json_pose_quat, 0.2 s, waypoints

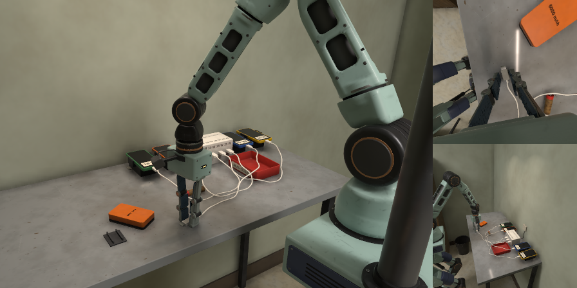R 407 152 821, 0 0 -100, 99 13 0, 25. Base. Camera -223 608 1316, 71 -61 -36, -64 -77 3
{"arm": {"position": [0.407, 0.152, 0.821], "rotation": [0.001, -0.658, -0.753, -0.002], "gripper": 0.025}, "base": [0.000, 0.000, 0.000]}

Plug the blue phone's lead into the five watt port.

{"arm": {"rotation": [0.003, -0.660, -0.752, -0.003], "gripper": 0.001}}
